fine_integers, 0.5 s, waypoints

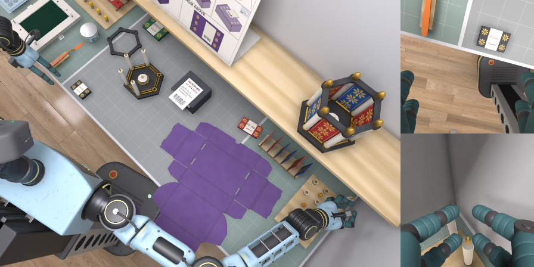R 427 -825 154, 59 -63 -50, -73 -68 0, 13, tips 19 -16 130, 19 13 130, -19 13 130, -19 -14 130. L 326 321 190, 0 0 -100, 0 -100 0, 112, tips 19 66 131, 19 -66 131, -19 -66 131, -19 66 131. Base. Camera 162 -431 1154, 24 14 -96, 50 -87 0
42658,-82486,15384,22207,-9737,12768,1268,1866,-1578,13033,1857,1310,12968,-1857,1339,12980,-1857,-1395,12964,32613,32119,18990,-31409,-10,34,11170,1858,6607,13106,1857,-6613,13102,-1857,-6612,13102,-1857,6607,13104,0,0,0

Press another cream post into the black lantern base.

42658,-82486,14984,22203,-9733,12764,1535,1866,-1613,13069,1857,1577,13070,-1857,1617,13093,-1857,-1587,13077,32581,32165,18986,-31417,-3,21,11170,1858,6607,13106,1857,-6613,13102,-1857,-6612,13102,-1857,6607,13104,-14,15,-1
